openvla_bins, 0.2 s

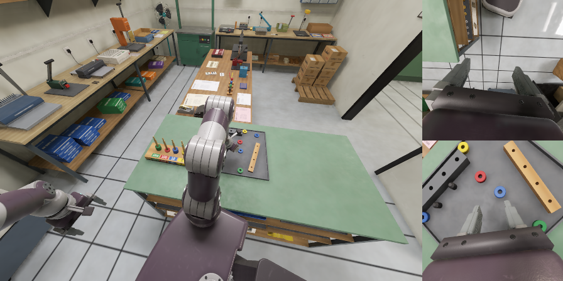R 143 42 900, 41 24 88, 68 56 -47, 50. L -453 286 529, 0 64 77, -32 73 -60, 94. Base. Head -65 50. Camera 802, 0 -64 -77

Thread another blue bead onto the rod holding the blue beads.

158 127 142 130 138 138 137 128 128 128 128 128 128 255 128 128 128 128 128
